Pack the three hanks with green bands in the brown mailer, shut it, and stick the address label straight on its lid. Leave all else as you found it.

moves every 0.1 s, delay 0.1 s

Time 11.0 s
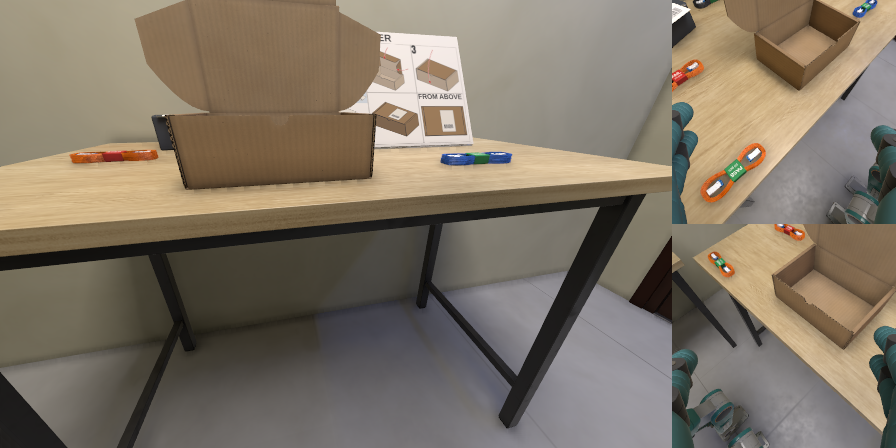C525 R521455299433566535549504587126t500425646i512574647m488574647e630441270 L413463290548563562580498440126t500575645i512426647m488426647e362484213 E487525

hold
R500498500 L500498500
R500493500e500494500 L500493500e501496503
R500486499e500487499 L500486499e501491504
R500480499501500500500e500481498 L500480499501500500500e501485503
R500476499e500479498 L500476499e500479503
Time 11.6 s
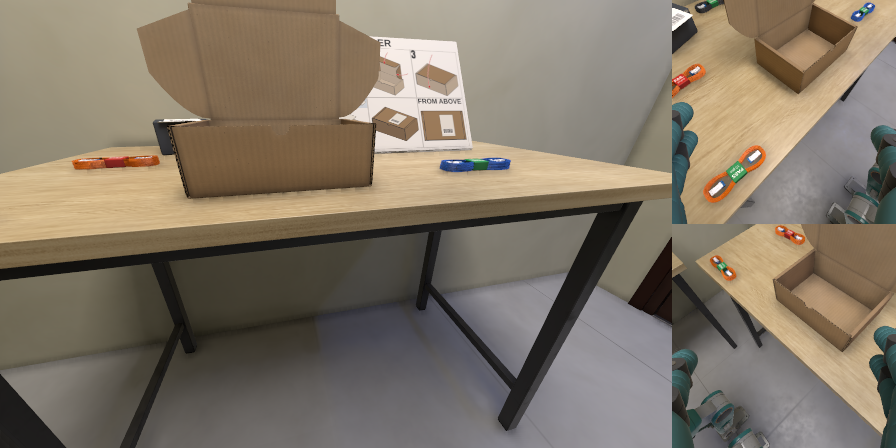C525 R521454298433565535549504587126t500425646i512574647m488574647e630442270 L413463290548562562580498440126t500575645i512426647m488426647e362485214 E487525

R500476499e500478498 L500475500e500478503
R500477500e500477496 L500476500e501478502
R500477500e501477495 L500478500e501479500
R500480499500500500500e501478494 L500480499501500500500e501481499
R500481499501500500500e501479494 L500481499e501482499
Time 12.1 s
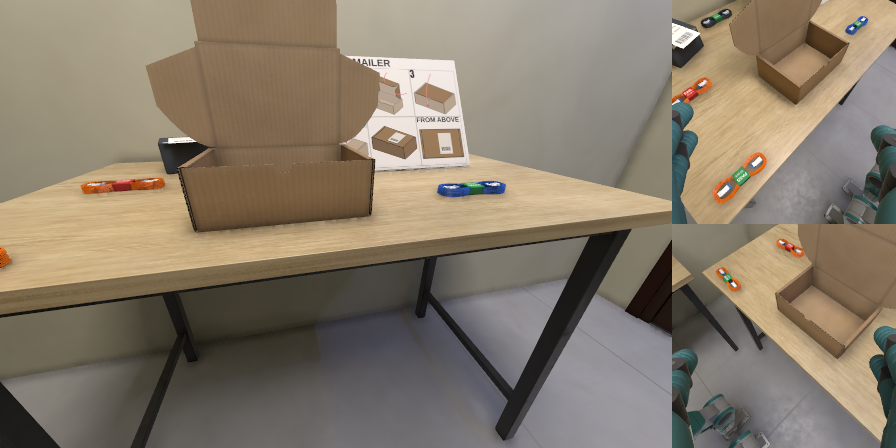C525 R521452296433565535549503587126t500425646i512574647m488574647e630441267 L414461288548562562580498440126t500575645i512426647m488426647e362485213 E487525

R500482499e501480494 L500482500e501482499
R500483500e501480494 L500483500e502483499
R500484500e502479493 L500483499e502483498
R500483499e502477491 L500483499e502482497
R500482499e502476490 L500482499e502480496
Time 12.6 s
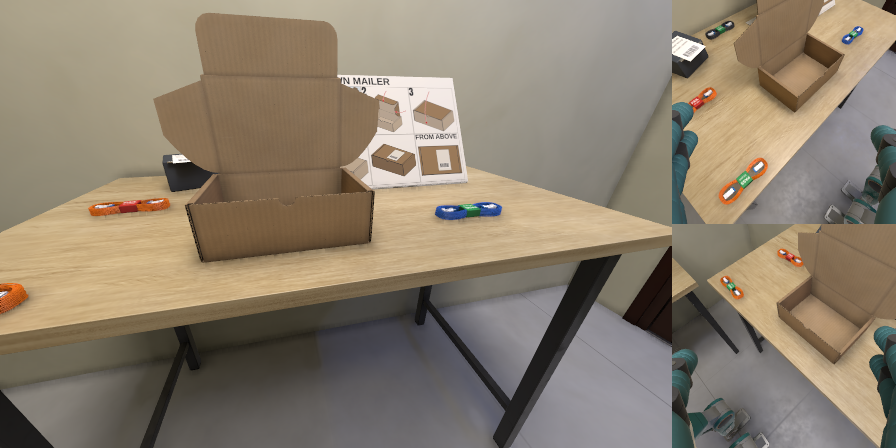C525 R521453295433565536549503587126t500425646i512574647m488574647e631440262 L414461286548562563580499440126t500575645i512426647m488426647e363486211 E487525

R500482499501500500500e502475490 L500482500e503481496
R500481500e501471487 L500481500e503479495
R500480500e501467484 L500481500e503478493
R500483501499500500500e500465482 L500483500e503478492
R500487502e498462479 L500488501e504480491
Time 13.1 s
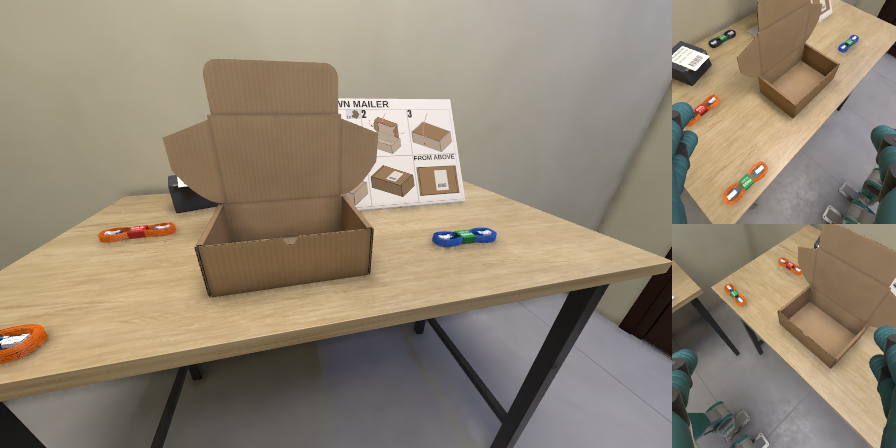C525 R522457293433565536549502587126t500425646i512574647m488574647e631438254 L414465285548561563580499440126t500575645i512426647m488426647e365488207 E487525

R500494503498500500500e497464479 L499495503499499500500e504485491
R500500503 L499502503498499500500e502492495
R500504503499501499500
hold
hold
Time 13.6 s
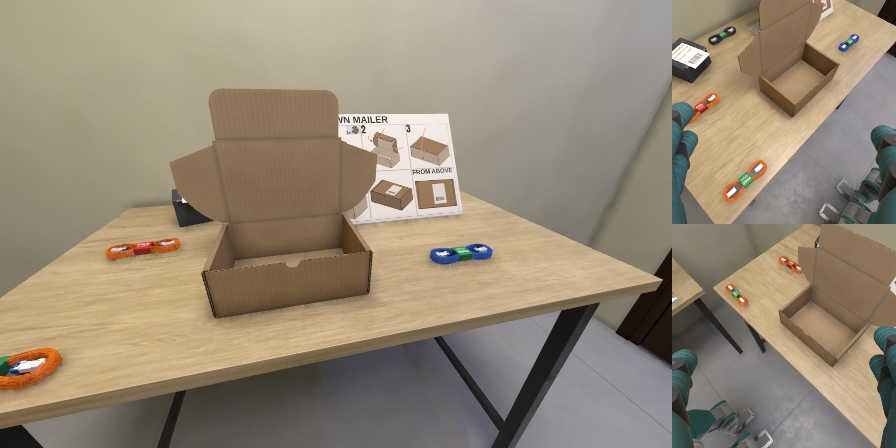C525 R522464294433566534549504587126t500425646i512574647m488574647e630432246 L414472285548563561580497441126t500575645i512426647m488426647e366490204 E487525

L500498499
E502500
E519503
E548507
E580512
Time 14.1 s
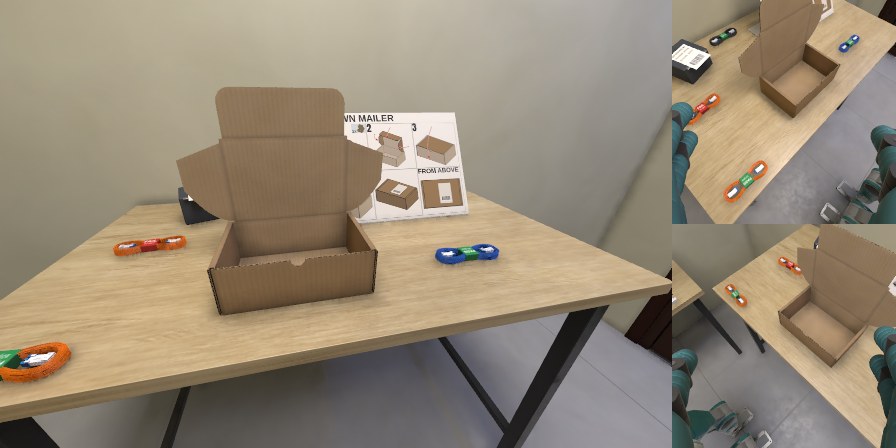C525 R524463293435566537553504585126t500425646i512574647m488574647e631432241 L416471289550563560578497437126t500575645i512426647m488426647e365490209 E490525

E601515
E602515
E583512
L500499500
hold
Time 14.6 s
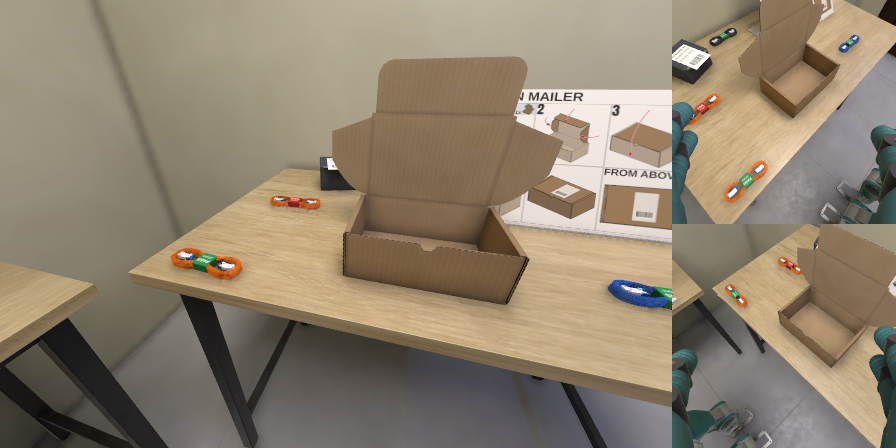C529 R550461275459566563586504551126t500425646i512574647m488574647e621431180 L452470321572563530540497409126t500575645i512426647m488426647e370488274 E517530

hold
hold
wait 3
B501500499
B509498493
B521495484
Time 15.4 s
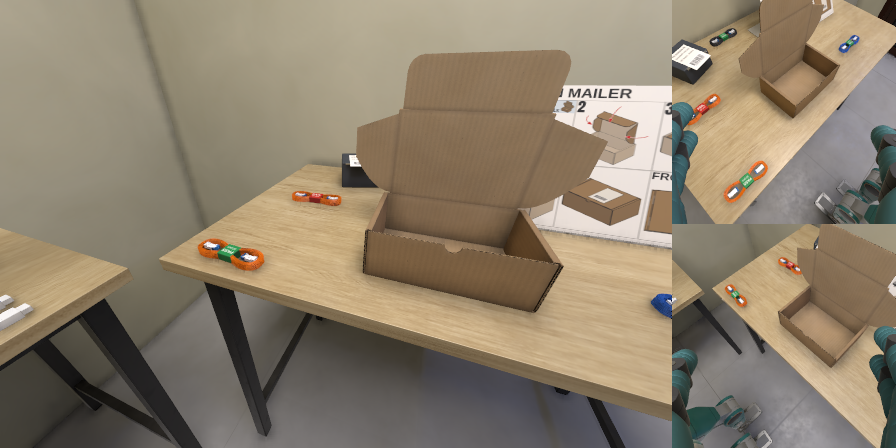C530 R552461272462566565588504547126t500425646i512574647m488574647e618431174 L457470323573563526536497407126t500575645i512426647m488426647e373488280 E520530

B534492474
B545489466
B553487459
B558486455
B561485453
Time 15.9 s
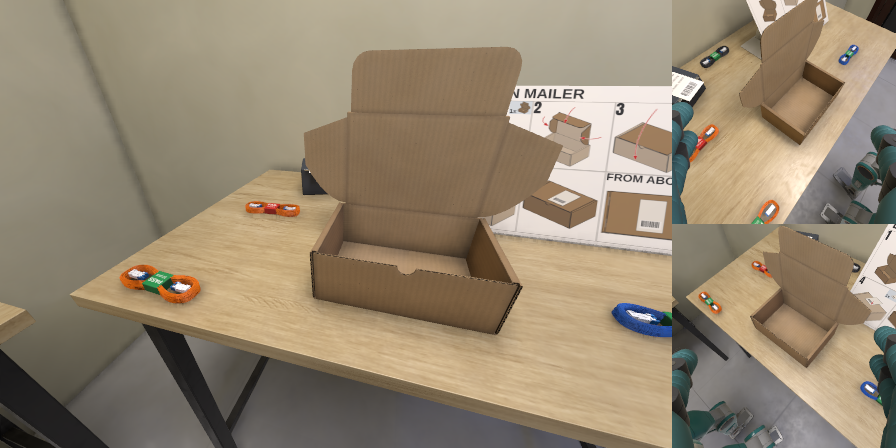C530 R552461272463566565588504547126t500425646i512574647m488574647e618431174 L457470323573563526536497407126t500575645i512426647m488426647e373488280 E520530

B560485454
B556485457
B550487461
B541490468
B529493477
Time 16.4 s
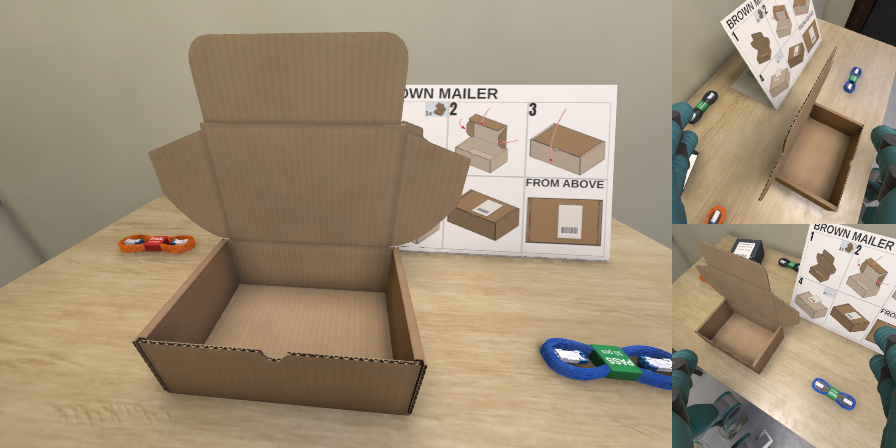C530 R552461272462566565588504547126t500425646i512574647m488574647e618431173 L457470323573563526536497407126t500575645i512426647m488426647e372488280 E520530

B517496487
hold
hold
hold
hold
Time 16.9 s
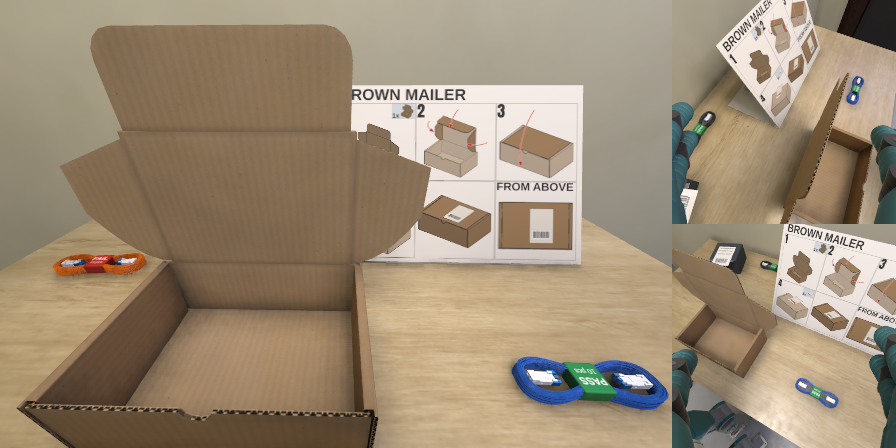C530 R552461272462566565588504547126t500425646i512574647m488574647e618431174 L457470323573563526536497407126t500575645i512426647m488426647e372488280 E520530

hold
hold
hold
hold
R500500500 L500500500 B500500497
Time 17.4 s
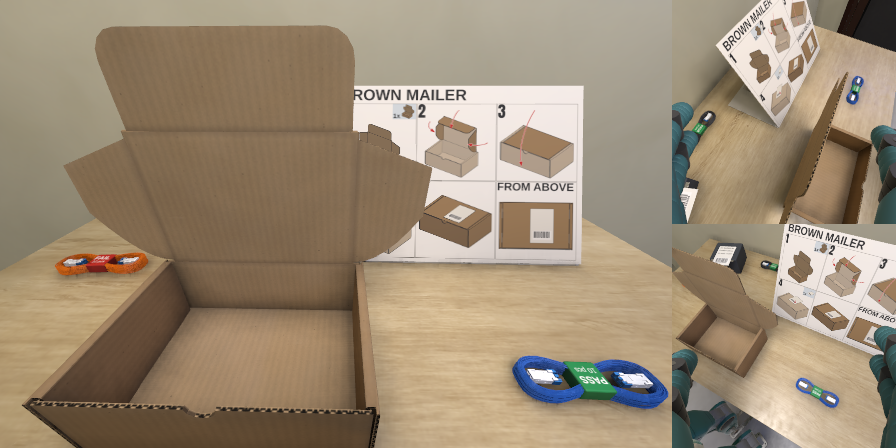C530 R552461272462566565588504547126t500425646i512574647m488574647e618431174 L457470323573563526536497407126t500575645i512426647m488426647e372488280 E520530

B500499485
B499499467
B498498451
B498498442
B499498441
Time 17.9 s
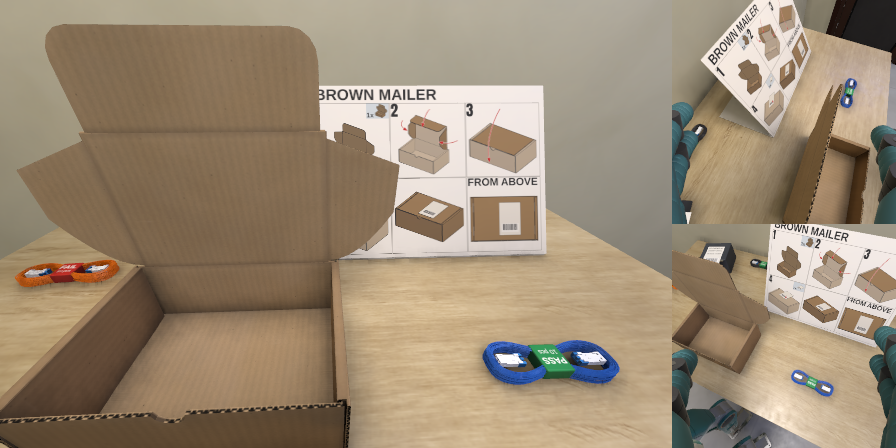C530 R552461272462566565588504547126t500425646i512574647m488574647e618431174 L457470323573563526536497407126t500575645i512426647m488426647e372488280 E520530

B499498448
B499498461
B499499479
hold
hold
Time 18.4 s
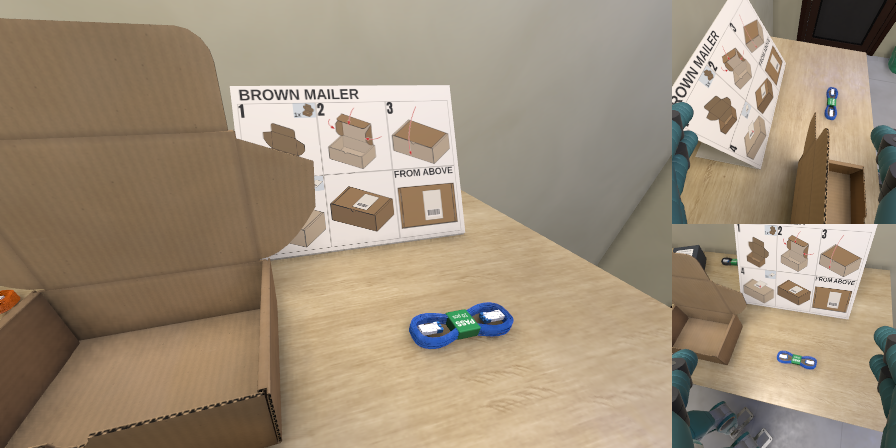C530 R552461272462566565588504547126t500425646i512574647m488574647e618431174 L457470323573563526536497407126t500575645i512426647m488426647e372488280 E520530

hold
hold
hold
hold
hold
R501501500500500501500t500501500i500499500m500499500 L500500500498500499500t500499500i500501500m500501500
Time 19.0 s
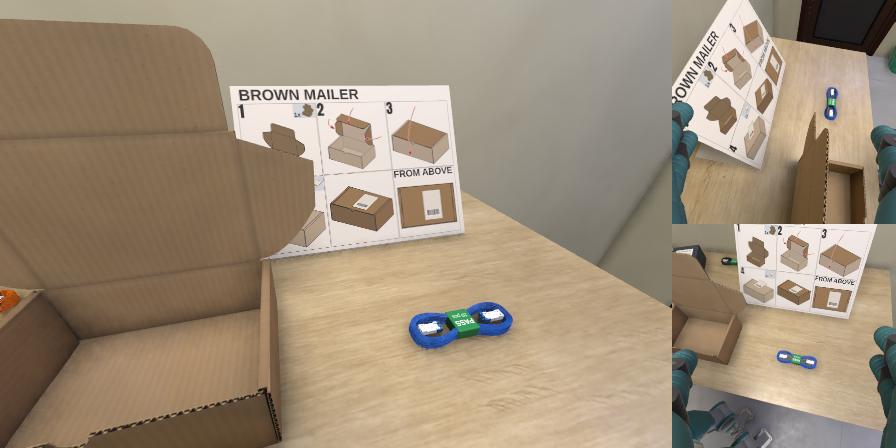C530 R552461272462566565588504547126t500425646i512574647m488574647e618431174 L457470323573563526536497407126t500575645i512426647m488426647e372488280 E520530

R508508499499497508500t500509500i500491500m500491500 L502501499490499495500t500491500i500509500m500509500
R516518497498494516500t500512500i500488500m500488500 L504501498480497491500t500488500i500512500m500512500
R523530495500490522500t500511500i500489500m500489500 L506501498469495486500t500489500i500511500m500511500
R524539495503486522500t500508499i500490499m500490499 L506499498462494482500t500491500i500511500m500511500
R519544499506483515500t500507500i500489500m500489500 L505498499458494481500t500493500i500511500m500511500
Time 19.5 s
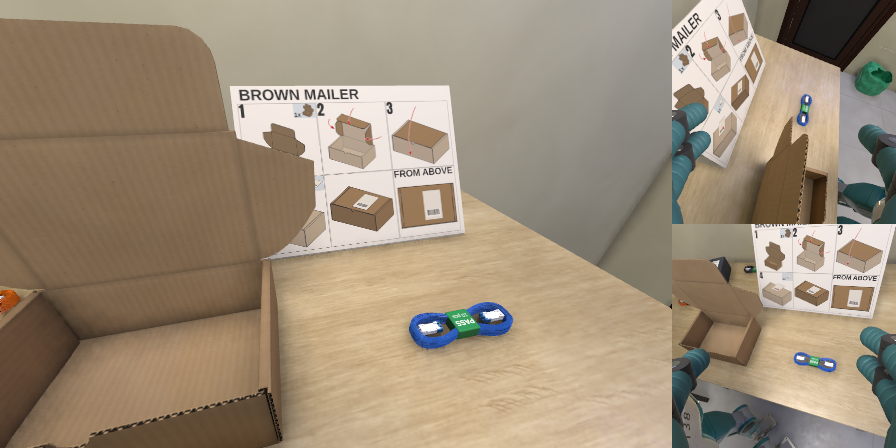C530 R558468271444556561581522554109t500436646i512562647m488562647e625452171 L458470322580558513538467414110t500564646i512437647m488437647e374490281 E520530

R511545504510480507500t500506500i500489500m500489500 L503496501457495482500t500494500i500511500m500511500
R505548513513476500500t500506500i500488500m500488500 L502496505456495482500t500494500i500511500m500511500
R500550521515473495500t500507500i500489500m500489500 L502496507456494482500t500494500i500511500m500511500
R494550528515472492500t500507500i500489500m500489500 L501497511457493482500t500493500i500511500m500511500
R489550531514472491500t500508500i500495500m500495500 L499498515457492482500t500492500i500505500m500505500
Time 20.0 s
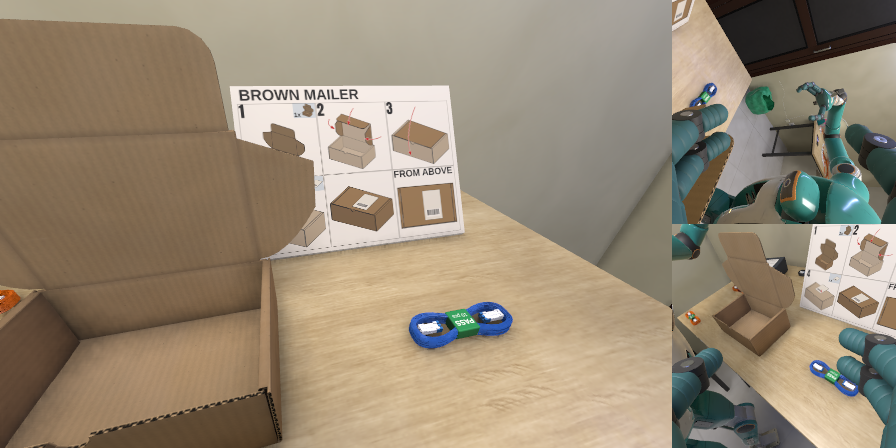C530 R563490273419539543553520582087t500445646i512548647m488548647e626489181 L461467322595530488524410465087t500555646i512451647m488451647e377499280 E520530

R486548532514473490500t500509500i500495500m500495500 L498500519457492481500t500491500i500505500m500505500
R484548533514474490500t500509500 L497503522457491481500t500491500
R485547534513475491500t500499500 L495506526458489482500t500501500
R486546534512477491500t500508499i500490499m500490499 L493509529458488483500t500493499i500509499m500509499
R486546534510479491500t500500499i500499500m500499500 L491512533458486482500t500497500i500501500m500501500
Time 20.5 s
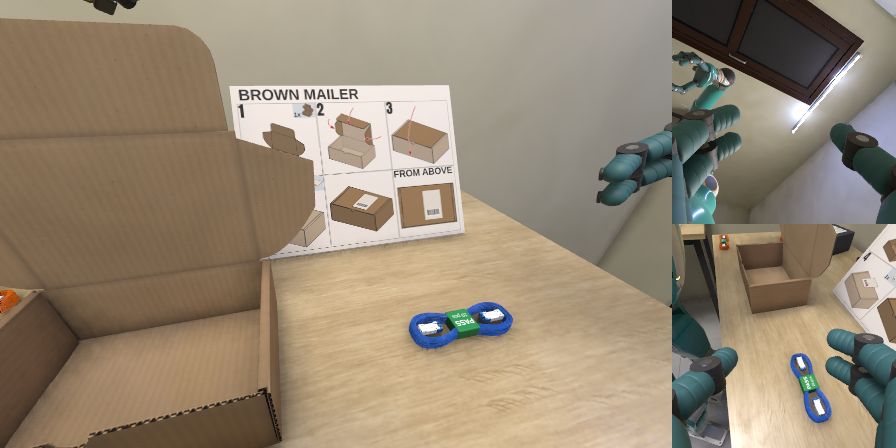C530 R555520291411546506500488599066t500456646i512539647m488539647e616506215 L460467333599484500487415551066t500544646i512460647m488460647e378510272 E520530

R485545532507480490500t500511499i500494499m500494499 L489515537459485482500t500492499i500505499m500505499
R487536525504484491500t500501500i500505500m500505500 L488518539459484482500t500499500i500496500m500496500
R490524517502489493500i500504500m500504500 L488521541459483482500i500497500m500497500
R496513508501495495500 L488523542460482482500
L489525544461482482500
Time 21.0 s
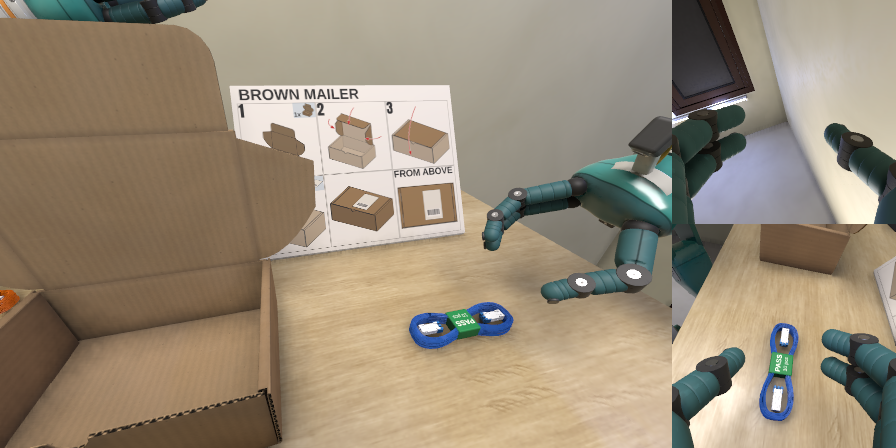C530 R548541305421559483465480592059t500461645i512537646m488537646e601507241 L454475355584471546448484584060t500540645i512463646m488463646e375513263 E520530

L489527544461481482500
R500500500500500500500 L487530542460479483500
L482534536460478484500
L476538529461477486500
L472541518461477487500
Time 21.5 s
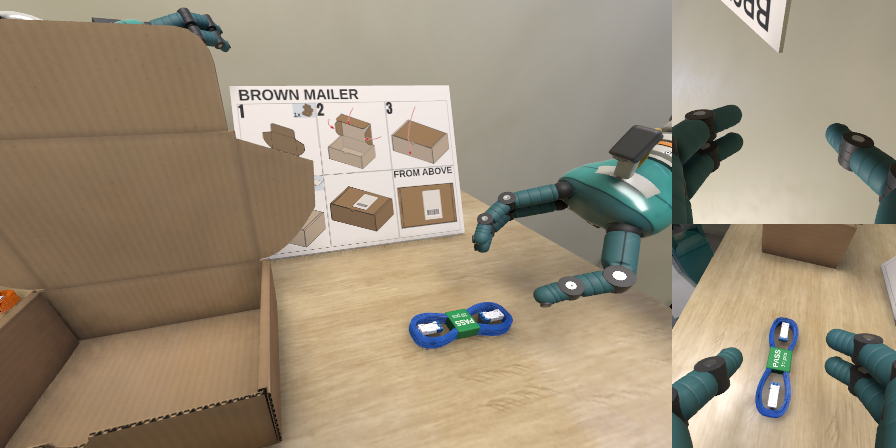C530 R548542306422560482463481591062t500460645i512539646m488539646e600506242 L447491378553498585431557545062t500540646i512461647m488461647e368493271 E520530

L470544506461477488500
L473546494462479488500
L478546486463481488500
L486545479463483486500
L493543475463485485500
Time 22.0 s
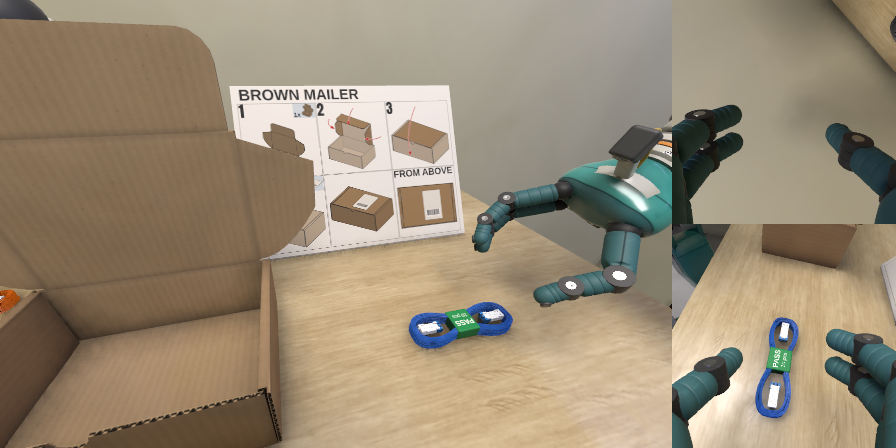C530 R548542306422560482463481591062t500460645i512539646m488539646e600506242 L432517380524552582445577467062t500540646i512461647m488461647e368472278 E520530

L499538476464487483500
L502532481466487480500
L498525492467486477500
L491518504469486474500
L480510515476485473500
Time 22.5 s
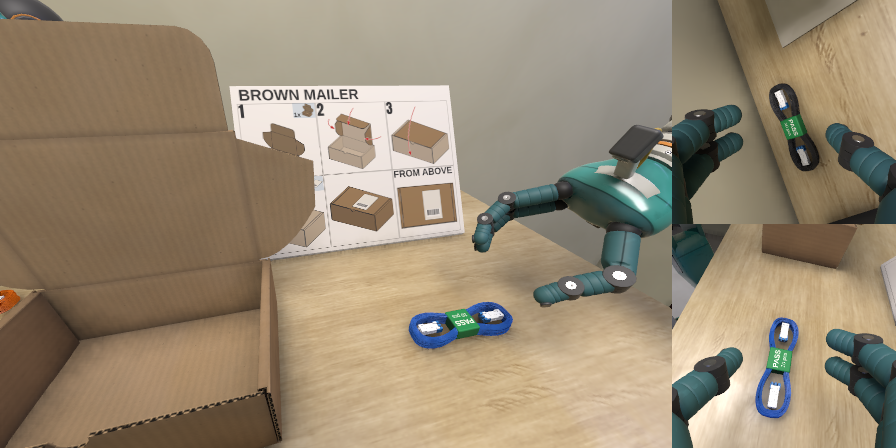C530 R548542306422560482463481591062t500460645i512539646m488539646e600506242 L429537370531585542484548414062t500540646i512461647m488461647e372474283 E520530

L471507521482484474500
L470505518488487478500
L476505512493490484500
L486503506497494492500
L495501502499497497500
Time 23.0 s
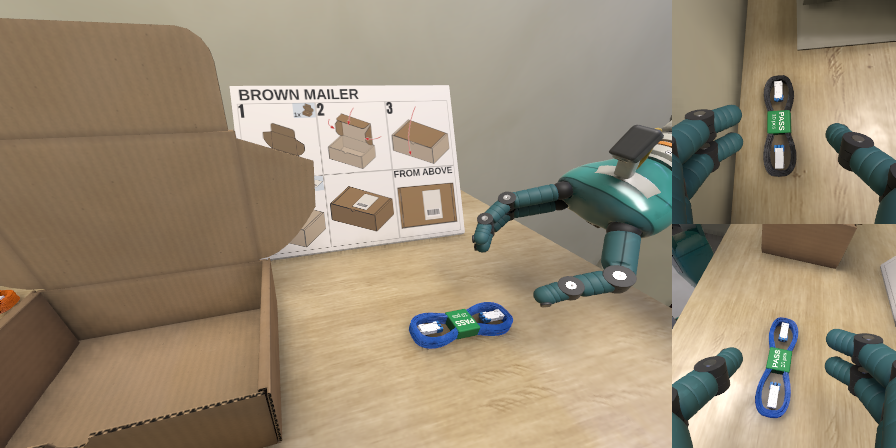C530 R548542306422560482464481591062t500460645i512539646m488539646e600506242 L417541377559577526520517404062t500540646i512461647m488461647e379486288 E520530

hold
hold
hold
hold
R497507500t500505500i500495500m500495500 L503508502t500495500i500505500m500505500
R493516499500501500500 L507517505
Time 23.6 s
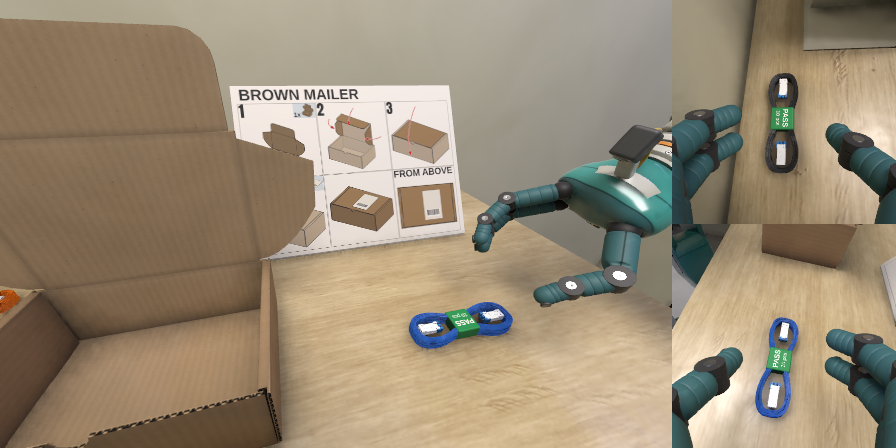C530 R548542306422560482464481591062t500460645i512539646m488539646e600506242 L416542378560575527523516404062t500540646i512461647m488461647e379487288 E520530

R489526498500502500500t500505500i500495500m500495500 L512526508500499501500t500495500i500505500m500505500
R487531498500502500500t500501500i500499500m500499500 L514530510t500499500i500501500m500501500
R488531497t500507499i500494499m500494499 L513531508500499500500t500492498i500506499m500506499
R489527498500501500500t500502500i500498500m500498500 L511528506t500498500i500502500m500502500
R491521499t500507499i500494499m500494499 L508522505t500492498i500506499m500506499
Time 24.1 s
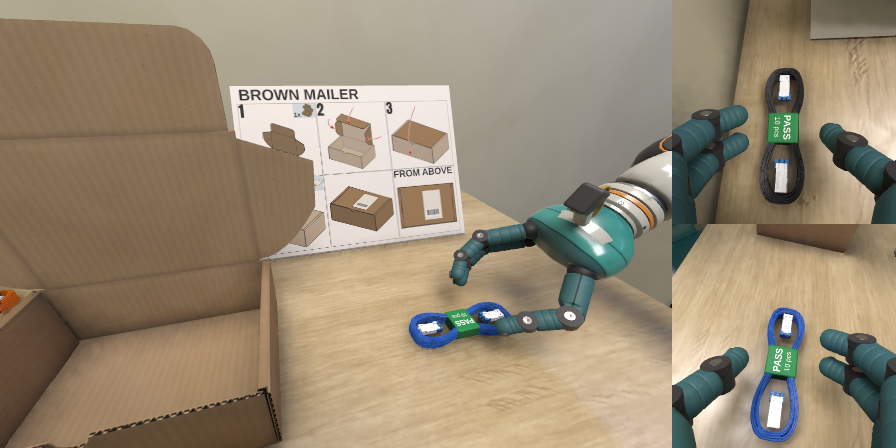C530 R543555305422560483465481592051t500465645i512534646m488534646e596513241 L422555382559576527524516404052t500535645i512466646m488466646e387495293 E520530

R494516499t500499501i500500501m500500501 L507517504t500501501i500500501m500500501
R497509499 L503509502
L501504500
Rt500498500i500501500m500501500 Lt500504501i500499500m500499500
hold
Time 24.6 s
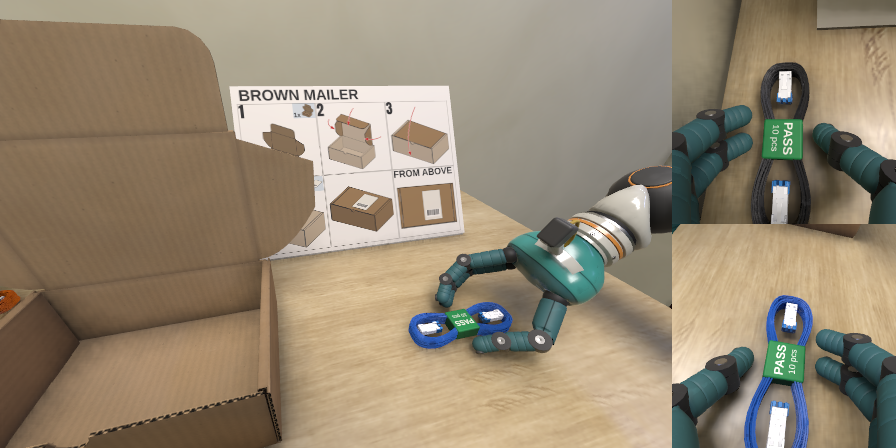C530 R540562304422560484466481592046t500469645i512532647m488532647e593516241 L424562384560575528525516404045t500530645i512468647m488468647e393499295 E520530

Rt500504500i500495500m500495500 L500503499500500501500t500498501i500505500m500505500
R500500500t500511500i500488500m500488500 L500501499t500489501i500512500m500512500
R500499501i500488500m500488500 L500500499i500512500m500512500
Rt500512500i500487500m500487500 Lt500488500i500513500m500513500
R500498501t500503499i500497499m500497499 Lt500496499i500503499m500504499
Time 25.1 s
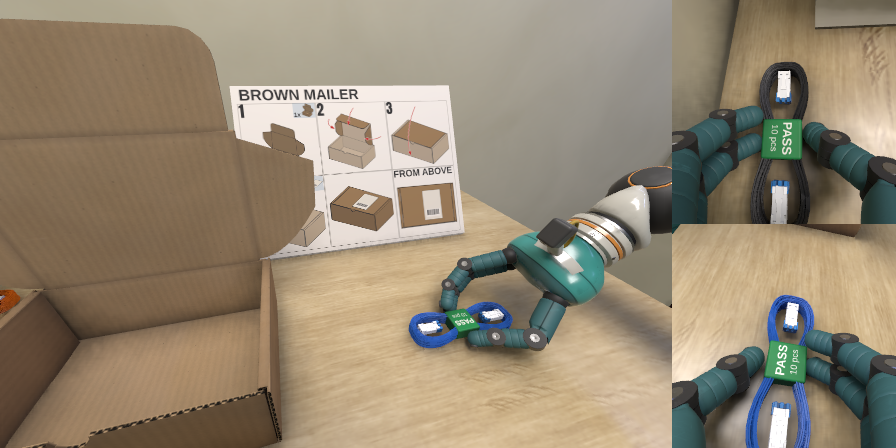C530 R540562304422560484466481592027t500478645i512522647m488522647e593516241 L425562383559576528525516404027t500522646i512478647m488478647e392498295 E520530

Rt500510496i500493497m500492497 Lt500490496i500507497m500508497
Rt500518492i500488495m500484494 Lt500489495i500506497m500510496
Rt500523489i500484493m500480492
Rt500520491i500488495m500479492 Lt500488495i500509497m500512496
Rt500520491i500492497m500474490 Lt500485494i500511496m500514495
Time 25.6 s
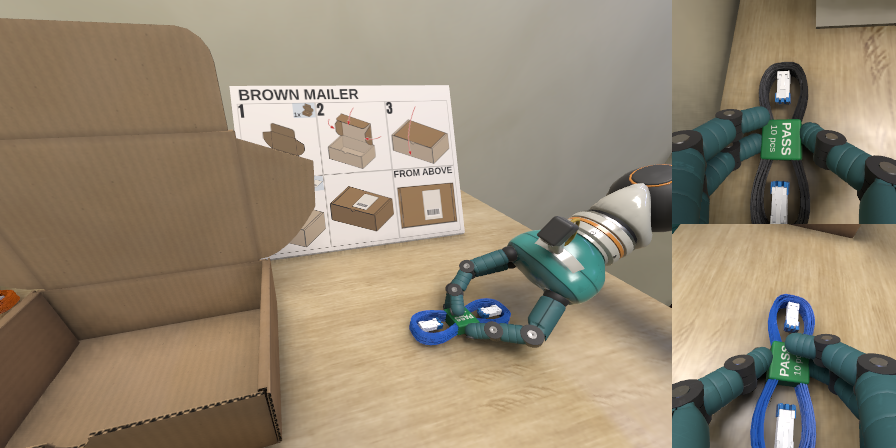C530 R540562304422560484466481592014t500484643i512506641m488524647e593515241 L425562383559576528525516404023t500520645i512481646m488478647e392498295 E520530

Rt500517493 Lt500484494m500515495
Ri500498500m500471489 Lt500483494i500513496m500516495
R501499500 L499498500
R503494499500502499500 L499492500
R507486497500504499500 L500483500
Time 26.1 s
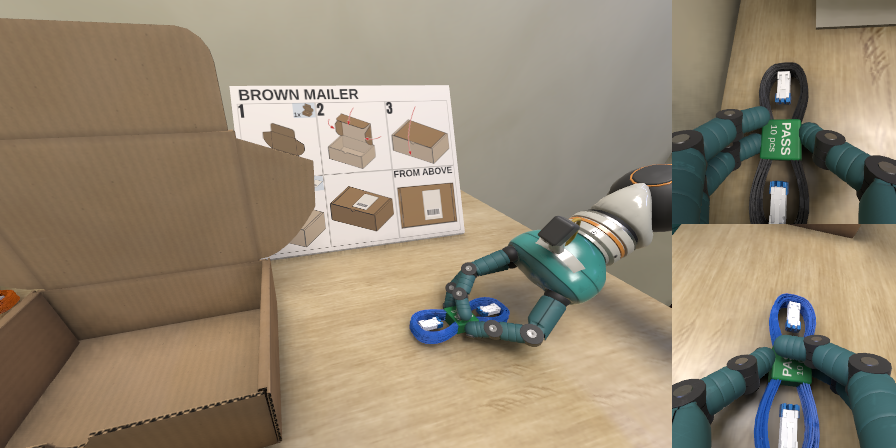C530 R540561304422560484466481592011t500485643i512501640m488524647e593515240 L424561383559576528525516404022t500519645i512482646m488478647e392498295 E520530

R514477495500507498500 L500471499
R521469494500510498500e528490478 L498462498
R530464493501512497500 L494458495500502500500
R538463494500514496500 L492458490500504499500
R543464496500515496500 L498456479500507499500e477475487
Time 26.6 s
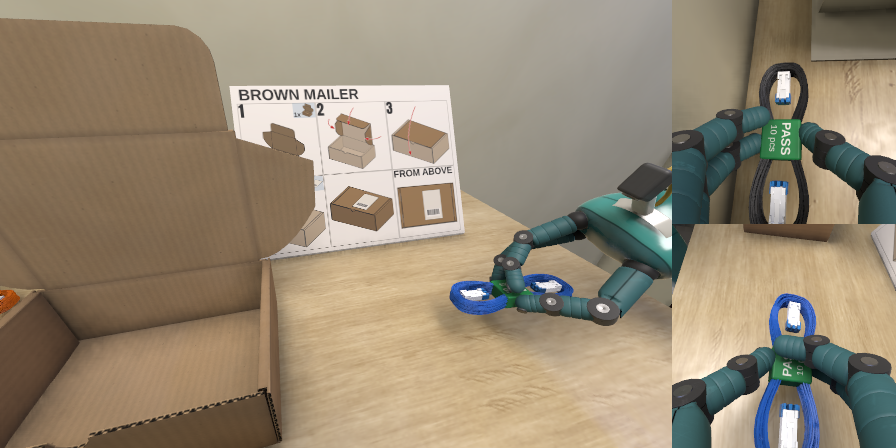C530 R551546302424564498482481597010t500485643i512501640m488524647e605511231 L423543382559576527523516404022t500519645i512482646m488478647e385491292 E520530

R546469499500514497500t500517493i500499500m500470488 L507456468500510499500e474472482
R548472503499514497500 L517458463500511499500t500483493i500514495m500517494
R547473507499514497500 L525460462500511499500t500481492i500516494m500519493
R541474508499513497500 L531464463500512499500t500478490i500518492m500521492
R533476508499511497500 L535465464499512499500t500477489i500519492m500522491
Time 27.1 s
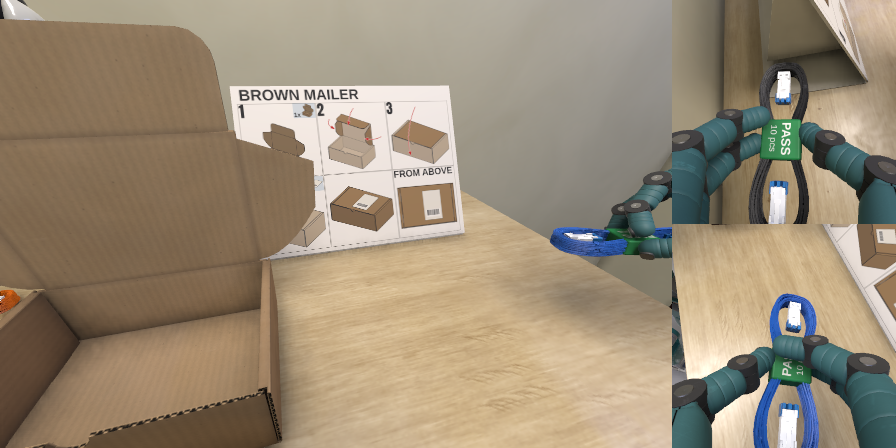C530 R576530303430569518508483598010t500485644i512500640m488524647e618501220 L430520364564575517506517402022t500519645i512482646m488478647e372477283 E520530

R523482505499508497500 L538466465499512499500
R515488502500505498500 L540467467500512499500
R507494500 L542468469500512499500
R502498500500501500500 L543469470499512499500e507493510
L545470472499511498500t500483493i500515494m500518494e512497516
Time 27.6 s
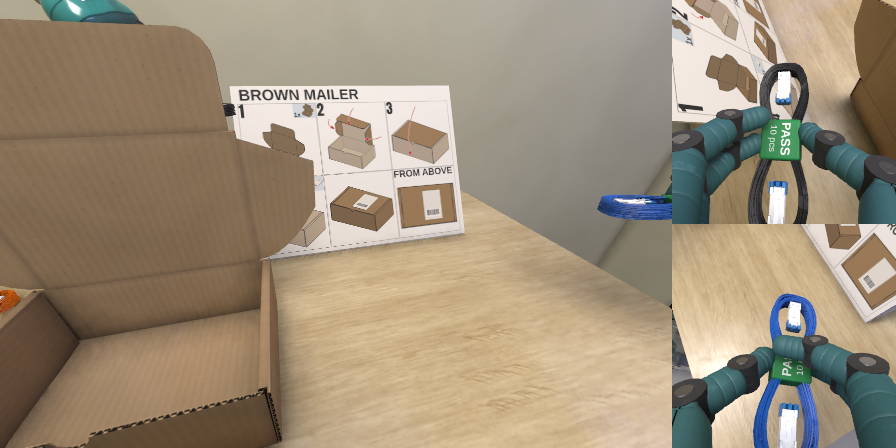C530 R586523305435572524518483597010t500485644i512500640m488524647e621495218 L452502345567574502484517403021t500518645i512482646m488479647e371469282 E520530

L547471474500511498500e516501520
L548471476500512499500t500485494i500514494m500517494e522504525
L549473477499512499500e528505529
L551474480499511499500
L551475482500511499500i500513495
